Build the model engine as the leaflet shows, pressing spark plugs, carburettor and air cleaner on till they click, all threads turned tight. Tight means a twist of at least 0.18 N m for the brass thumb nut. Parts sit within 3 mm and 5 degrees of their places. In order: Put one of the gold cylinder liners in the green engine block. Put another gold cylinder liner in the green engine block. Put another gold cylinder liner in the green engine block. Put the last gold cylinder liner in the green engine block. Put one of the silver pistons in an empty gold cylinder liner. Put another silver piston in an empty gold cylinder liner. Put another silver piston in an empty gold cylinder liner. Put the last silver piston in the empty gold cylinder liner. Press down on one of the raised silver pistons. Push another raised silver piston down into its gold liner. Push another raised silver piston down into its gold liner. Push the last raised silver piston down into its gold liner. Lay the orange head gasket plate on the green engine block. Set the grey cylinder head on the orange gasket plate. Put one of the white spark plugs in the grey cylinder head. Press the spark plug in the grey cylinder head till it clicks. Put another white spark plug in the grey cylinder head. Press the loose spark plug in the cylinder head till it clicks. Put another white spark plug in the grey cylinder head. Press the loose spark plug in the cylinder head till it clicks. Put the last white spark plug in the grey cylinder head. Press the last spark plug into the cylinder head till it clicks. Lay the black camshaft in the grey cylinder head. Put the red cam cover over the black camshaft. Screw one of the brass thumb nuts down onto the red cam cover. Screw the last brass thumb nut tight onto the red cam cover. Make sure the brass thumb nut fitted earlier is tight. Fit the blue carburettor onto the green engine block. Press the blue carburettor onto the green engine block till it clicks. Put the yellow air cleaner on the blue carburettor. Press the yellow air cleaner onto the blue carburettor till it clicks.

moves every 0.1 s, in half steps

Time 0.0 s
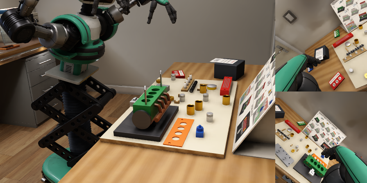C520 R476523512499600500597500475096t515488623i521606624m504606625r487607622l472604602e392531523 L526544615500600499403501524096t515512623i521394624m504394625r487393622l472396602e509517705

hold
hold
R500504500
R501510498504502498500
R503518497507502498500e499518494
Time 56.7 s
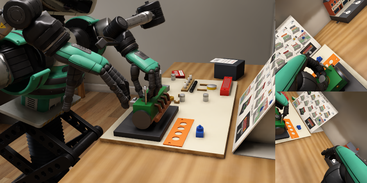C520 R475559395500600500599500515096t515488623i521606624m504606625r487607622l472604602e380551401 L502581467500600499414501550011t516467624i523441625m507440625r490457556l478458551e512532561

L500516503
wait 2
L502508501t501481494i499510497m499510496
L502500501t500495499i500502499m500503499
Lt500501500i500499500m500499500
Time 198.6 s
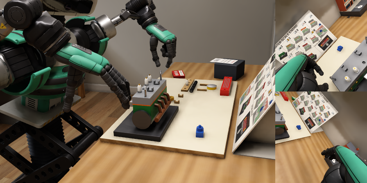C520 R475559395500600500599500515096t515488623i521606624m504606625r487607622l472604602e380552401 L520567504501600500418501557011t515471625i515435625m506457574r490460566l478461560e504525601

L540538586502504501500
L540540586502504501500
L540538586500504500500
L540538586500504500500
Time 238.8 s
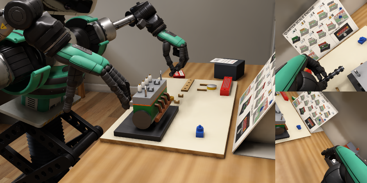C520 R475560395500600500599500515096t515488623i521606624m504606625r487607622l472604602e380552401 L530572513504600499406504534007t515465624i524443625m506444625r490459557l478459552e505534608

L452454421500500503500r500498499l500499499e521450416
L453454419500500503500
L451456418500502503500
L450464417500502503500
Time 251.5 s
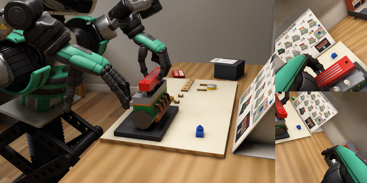C520 R475560395500600500599500515096t515488623i521606624m504606625r487607622l472604602e380552401 L509569478500600500406500534028t515476624i524433626m506432626r490457556l478458551e510523570

L499510502
L499510502
L500510500
L500510500
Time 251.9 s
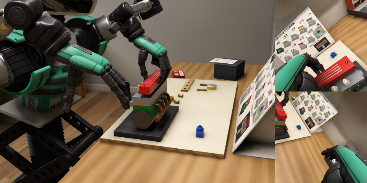C520 R475560395500600500599500515096t515488623i521606624m504606625r487607622l472604602e380552401 L509572478500600500406500534028t515476624i524433626m506432626r490457556l478458551e510524570

L500510500
L499510502
L499510502
L500508500
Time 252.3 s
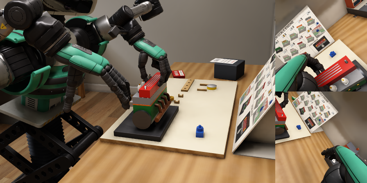C520 R475560395500600500599500515096t515488623i521606624m504606625r487607622l472604602e380552401 L509574478500600500406500534028t515476624i524433626m506432626r490457556l478458551e510525570

L500504500
hold
hold
L500500500
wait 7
Lt501481495i499509498m500509497
L500504500t501492498i500504499m500504498
Lt500501500i500499500m500499500
Lt500501500
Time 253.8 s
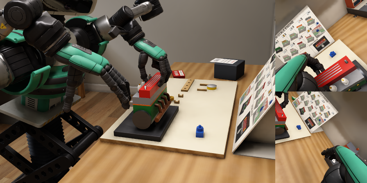C520 R475560395500600500599500515096t515488623i521606624m504606625r487607622l472604602e380552401 L509574478500600500406500534031t515478624i524432626m506431626r490457556l478458551e511525569

Lt500501500i500498500m500498500
L498500499t500502500i500498500m500498500
L497480500t500504500i500496500m500496500
L500460500t500506500i500494500m500494500r500502504l500502504
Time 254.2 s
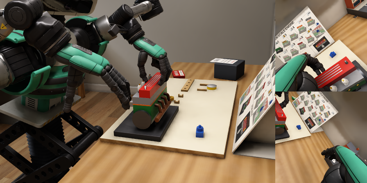C520 R475560395500600500599500515096t515488623i521606624m504606625r487607622l472604602e380552401 L509573478500600500406500534035t515480624i524429626m506429626r490457556l478458551e510524569

L502454501t500503500r500501504l500501503
L500458500r500502507l501502506
L500472500r500500504l501501503
Lt500499500r500500504
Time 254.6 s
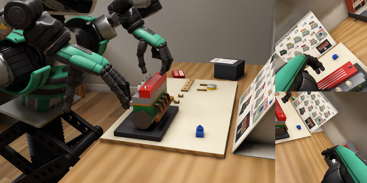C520 R475560395500600500599500515096t515488623i521606624m504606625r487607622l472604602e380552401 L509565478500600500406500534043t515483624i524424626m506424626r490459562l479460556e509522570

Lr500500502l500500502
Lr500500502
L499496502t500497500i500504500m500503500r500501503l500501503
L501476506500502500500t500497500i500502500m500502500r500501502
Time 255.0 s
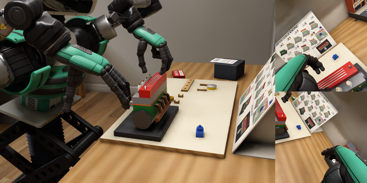C520 R475560395500600500599500515096t515488623i521606624m504606625r487607622l472604602e380552401 L509564479500600500406500534040t515481624i524426626m506425626r490459565l478461559e509522570

L501456514500506500500t501490499i499505499m500505499r500501499l501500500
L504462545500514500500t500499500i500502500m500501500r500500501l501500500e496494554
L507480576500520500500t500492499i499505499m500505499r500500499l500500499e498508590
L508508590500524500500t499503500i500499500m501500500r500500501l500500501e500530609
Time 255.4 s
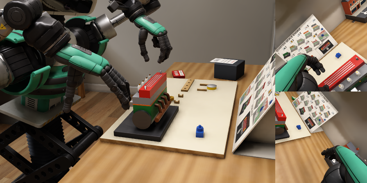C520 R475560395500600500599500515096t515488623i521606624m504606625r487607622l472604602e380552401 L510558488500600500410500543032t515476624i524429625m506428625r490460566l479461559e509521581

L508530593500526500500t500502500i500499500m501500500e495546613
L507540592502526501500m500498500e485554618
L507540592500526503500e471558616
L507538592500526503500e456556612
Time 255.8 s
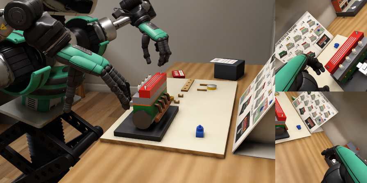C520 R475560395500600500599500515096t515488623i521606624m504606625r487607622l472604602e380552401 L512566510500600500421500562035t515478624i523428625m506428625r490460566l479461560e505533607

L507538592500526500500
L507540592500526500500
L508540590500526500500
L508538590500526500500
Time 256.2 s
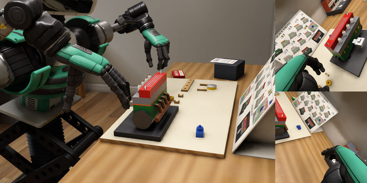C520 R475560395500600500599500515096t515488623i521606624m504606625r487607622l472604602e380552401 L514575530500600500435500576035t515478624i523428625m506428625r490460566l479461560e490545629

L510538591500524500500
L510538591500524500500
L510538591500526500500
L510538591500526500500
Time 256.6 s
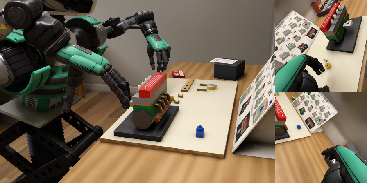C520 R475560395500600500599500515096t515488623i521606624m504606625r487607622l472604602e380552401 L516584550500600499451501587035t515478624i523428625m506428625r490460566l479461560e467554643

L510540591502526501500e418528523
L510540591503526500500e432526513
L510540591501526498500e438520508
L510540591500526500500e453512503
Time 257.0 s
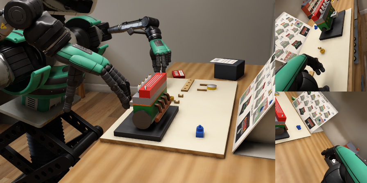C520 R475559395500600500599500515096t515488623i521606624m504606625r487607622l472604602e380552401 L518593571500600500468500595035t515478624i523428625m506428625r490460566l479461560e450559646

L508538590500526500500e465510502
L507532576501522498500
L507524558501518498500
L503516531
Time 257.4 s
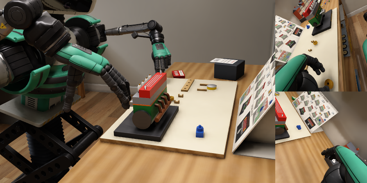C520 R475560395500600500599500515096t515488623i521606624m504606625r487607622l472604602e379551401 L519600586500600499483501599035t515478624i523428625m506428625r490460566l479461560e444560646

L502504510
hold
hold
L500506500
L502516501
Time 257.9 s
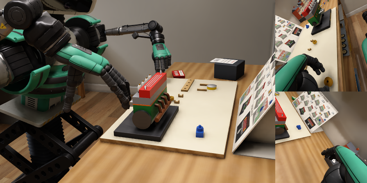C520 R475560395500600500599500515096t515488623i521606624m504606625r487607622l472604602e379551401 L519600586500600500483500599035t515478624i523428625m506428625r490460566l479461560e444560646

L502522501
L502526501
L502526501
L500522500
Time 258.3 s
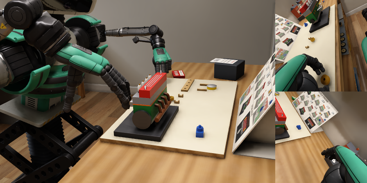C520 R475560395500600500599500515096t515488623i521606624m504606625r487607622l472604602e379551401 L520606586500600500483500599035t515478624i523428625m506428625r490460566l479461560e444560646

L500516500
L500510500
L500506500
hold
hold
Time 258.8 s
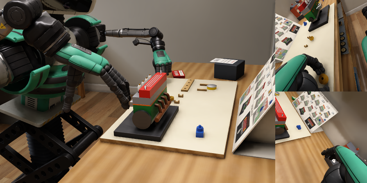C520 R475560395500600500599500515096t515488623i521606624m504606625r487607622l472604602e379551401 L520608586500600500483500599035t515479624i523428625m506428625r490460566l479461560e444560646

L499502502t500495500i500504500m500504500
L499498502
Li500505500m500504500
Lt500496500i500505500m500504500
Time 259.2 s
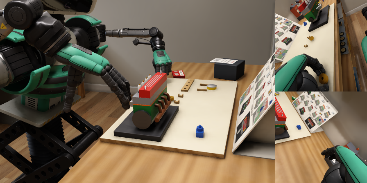C520 R475560395500600500599500515096t515488623i521606624m504606625r487607622l472604602e379551401 L520608586500600500483500599027t515474624i523432625m506432625r490460566l479461560e444560646

Lt500497500i500504500m500504500
Lt500497500i500505500m500504500
Lt500499500i500502500m500504500
L500498500t500502500i500499500m500504500
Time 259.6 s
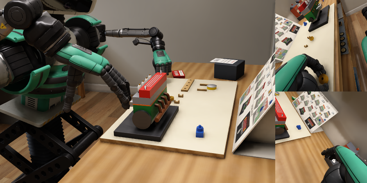C520 R475560395500600500599500515096t515488623i521606624m504606625r487607622l472604602e379551401 L520608586500600500483500599022t515473624i524436626m506436625r490460566l479461560e444560646

L500488497t499500500i500501500m500499500
L499476492500498500500t500493499i500504499m500501499l500500499e500506500
L499466470500486500500t501487497i499507498m500503498r500500497l500500497e500506500
L498460443500476500500t501493499i499504499m500503499l501500497
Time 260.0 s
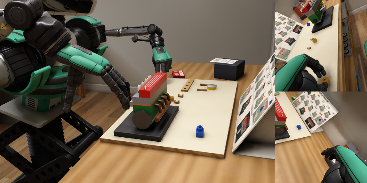C520 R475560395500600500599500515096t515488623i521606624m504606625r487607622l472604602e380552401 L520602582500600500476500597011t516466623i523441624m506438624r490460564l478461558e444561646

L496456424500470500500t500495499i500503500m500503500r500500497
L494458417500466500500t500497500i500502500m500502500r500500497l501499498
L496474445500478500500t499503501i501500501m500501501r500500503l500500503
Lt499501502i500502501m500503501
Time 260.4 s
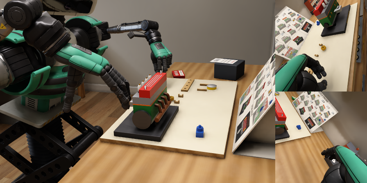C520 R475560395500600500599500515096t515488623i521606624m504606625r487607622l472604602e380552401 L519595568500600501459500591007t516464623i523442625m506440624r490460562l479460556e449558646

Lt499500502i500502501m500503501
L499500502500500500500t500497501i500505500m500504500
Lt500494500i500506500m500505500
Lt500494500i500506500m500505500
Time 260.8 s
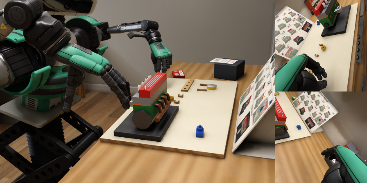C520 R475560395500600500599500515096t515488623i521606624m504606625r487607622l472604602e380552401 L519595568500600500459500591001t515462625i524447626m506445625r490460566l479461560e449558646

L501502508500504500500t500505500i500493500m500494500
L502506525500510500500t500512500i500485500m500487500
L504512545500518500500t500518499i500481500m500482500
L503518565500526500500
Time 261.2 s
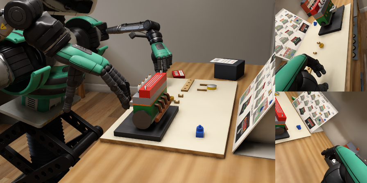C520 R475560395500600500599500515096t515488623i521606624m504606625r487607622l472604602e380552401 L519597575500600500468500595026t515473624i524432626m506432625r490460566l479461560e447558646

L504520571499528502500
L504516558499524502500t500503500
L502510538500516500500i500499499
L502504517
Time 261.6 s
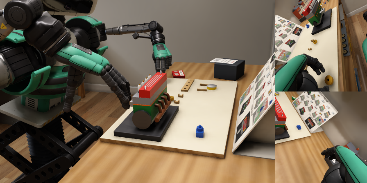C520 R475560395500600500599500515096t515488623i521606624m504606625r487607622l472604602e380552401 L520600586500600499483501599035t515479624i524429625m506428625r490460566l479461560e444559646

hold
hold
L498510496
L495522493e494508501
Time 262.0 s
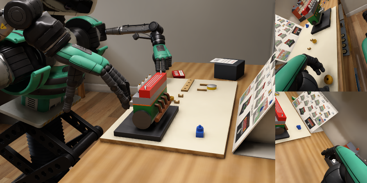C520 R475560395500600500599500515096t515488623i521606624m504606625r487607622l472604602e380552401 L520602586500600500483500599035t515479624i524428625m506428625r490460566l479461560e445559646

L497528495
L498528496
L498524499
L499518502
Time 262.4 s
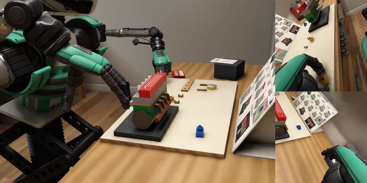C520 R475560395500600500599500515096t515488623i521606624m504606625r487607622l472604602e380552401 L519608585500600500483500599035t515479624i524428625m506428625r490460566l479461560e444560646

L500510500
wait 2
Lt500499500
Lt500497500i500502500m500502500
L499502502t500495500i500504500m500505500
